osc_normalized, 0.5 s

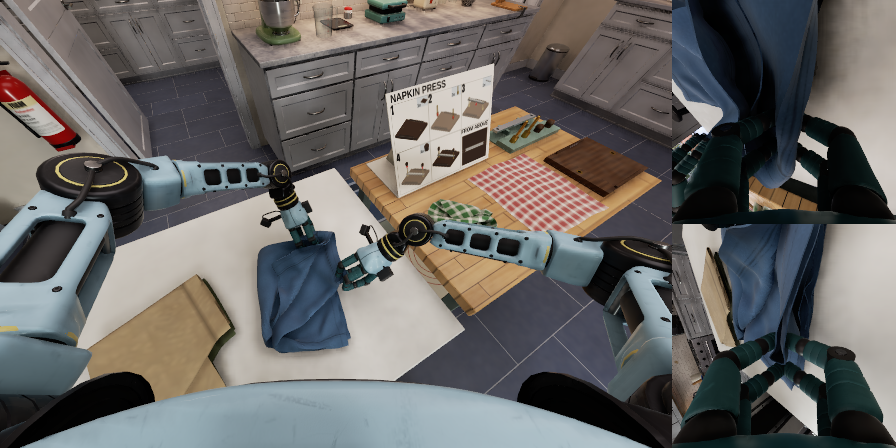R 340 -21 76, -24 68 -69, 23 -65 -72, 0, tips 18 -10 129, 19 5 127, -19 5 128, -19 -5 128. L 464 77 53, -35 -35 -87, 89 16 -42, 0, tips 18 8 128, 19 -8 129, -19 -10 130, -19 6 128. Base. Head 0 54. Camera 127 0 620, 58 0 -81, 0 -100 0

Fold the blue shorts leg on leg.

[0.041, -0.137, -0.064, 0.018, 0.007, -0.005, 1.00, 0.000, 0.000, 0.000, 0.000, 0.000, 0.000, 0.000, 0.000, 0.000, 0.000, 0.000, 0.000, 0.041, -0.125, -0.037, 0.087, 0.011, 0.007, 1.00, 0.000, 0.000, 0.000, 0.000, 0.000, 0.000, 0.000, 0.000, 0.000, 0.000, 0.000, 0.000, 0.000, 0.000, 0.000, 0.000, 0.000]
